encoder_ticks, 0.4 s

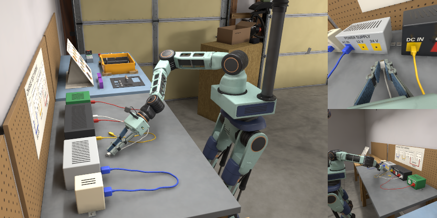R joints 47 93 68 114 -164 43 -97, 662 143 885, 77 33 -55, 39 -92 0, 17. Torso joints 416. Base. Camera 765 1316 1590, -25 -88 -40, -96 27 0
2587,3108,2819,3340,185,2541,942,17,416,0,0,2048

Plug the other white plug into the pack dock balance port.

2644,3007,2861,3416,270,2551,952,0,415,0,0,2048
